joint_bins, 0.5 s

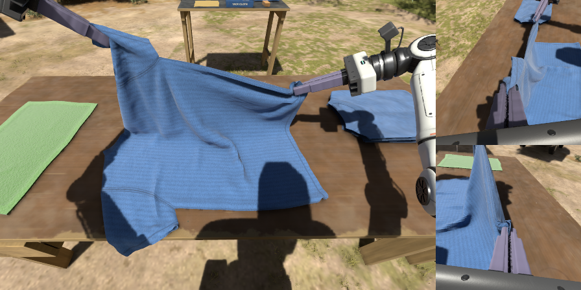R joints 56 30 -8 58 85 -95 -65, 630 -238 966, 27 83 -50, 95 -31 0, 3. L joints 108 53 -88 66 131 -78 -50, 601 254 1113, 31 -68 -66, -91 -41 0, 3. Torso joints 299. Base. Head 0 49. Camera 148 0 1265, 66 0 -75, 0 -100 0

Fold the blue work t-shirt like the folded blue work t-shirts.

111 128 140 186 144 123 169 0 151 145 121 136 119 114 146 0 128 128 128 128 128 128
